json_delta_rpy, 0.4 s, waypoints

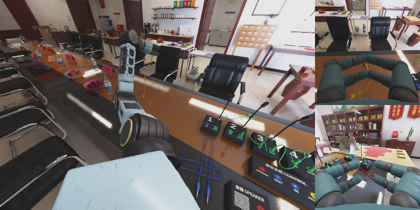R 488 -81 260, 92 -40 -4, -40 -92 1, 24, tips 19 -20 109, 19 20 109, -19 20 109, -19 -20 109. L 211 817 463, 70 58 -41, 64 -76 1, 0, tips 19 3 110, 19 -7 111, -19 -5 109, -19 7 109. Base. Head 78 40. Camera 66 89 633, 16 75 -64, 98 -21 0

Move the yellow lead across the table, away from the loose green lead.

{"right": {"position": {"x": -0.2, "y": -1.1, "z": -0.1}, "rotation": {"roll": 0.1, "pitch": 0.0, "yaw": 0.0}, "thumb": {"thumb_x": 0.0, "thumb_y": -0.4, "thumb_z": 0.1}, "index": {"index_x": 0.0, "index_y": 0.2, "index_z": 0.1}, "middle": {"middle_x": 0.0, "middle_y": 0.2, "middle_z": 0.1}, "ring": {"ring_x": 0.0, "ring_y": 0.1, "ring_z": 0.1}}, "left": {"position": {"x": 0.2, "y": -0.9, "z": 1.0}, "rotation": {"roll": 0.1, "pitch": 0.1, "yaw": 0.1}, "thumb": {"thumb_x": 0.0, "thumb_y": -9.2, "thumb_z": -7.8}, "index": {"index_x": 0.0, "index_y": 14.5, "index_z": -12.2}, "middle": {"middle_x": 0.0, "middle_y": 11.1, "middle_z": -9.1}, "ring": {"ring_x": 0.0, "ring_y": -12.0, "ring_z": -9.3}}, "base": {"forward": -57.4, "left": 8.6, "turn_left": 6.3}, "head": {"pan": -0.1, "tilt": 0.0}}
